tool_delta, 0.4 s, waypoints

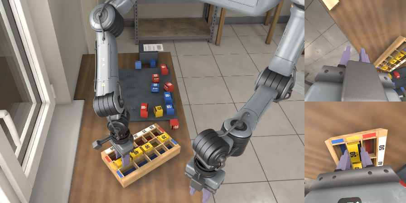R -102 889 668, 0 100 0, -61 0 80, 33. L 149 742 439, 0 100 0, -78 0 63, 30. Base. Camera 946, 1 66 75, 100 -1 0

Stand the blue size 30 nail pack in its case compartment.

R500500496500500500515 L500500500 B500500500
